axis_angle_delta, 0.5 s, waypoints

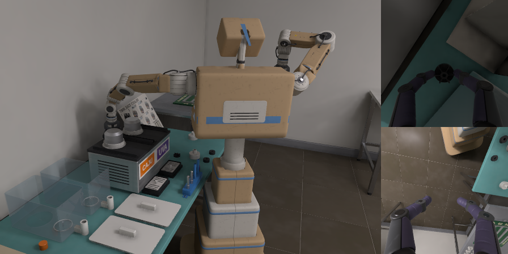R 349 -328 422, 9 -2 -100, 30 95 0, 52, tips 0 -35 146, 0 34 146. L 379 649 89, 16 3 -99, 25 -97 1, 37, tips 0 26 146, 0 -27 146. Base. Camera -1354 368 868, 92 -10 -37, -10 -100 3

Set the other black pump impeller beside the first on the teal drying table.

right position: 0.0 0.0 0.0; rotation: 0.99 -0.16 -0.02 0.1; thumb: 0.0 0.0 0.0; index: 0.0 0.0 0.0
left position: 1.1 -0.2 19.5; rotation: 0.03 -0.60 0.80 9.5; gripper: 2.2; thumb: 0.0 -0.6 -0.1; index: 0.0 0.8 -0.2
base: 0.0 0.0 0.0
